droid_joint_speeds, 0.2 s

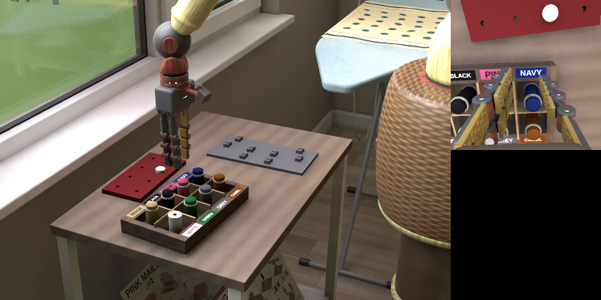R joints -23 39 30 76 0 35 29, 616 252 841, -1 0 -100, -10 -99 0, 37. Torso joints 294. Camera -85 1468 1541, 39 -81 -44, -90 -43 -1

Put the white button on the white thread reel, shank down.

[0.28, 0.36, -0.18, -0.42, 0.00, 0.24, -0.28, 0.72, 0.000]
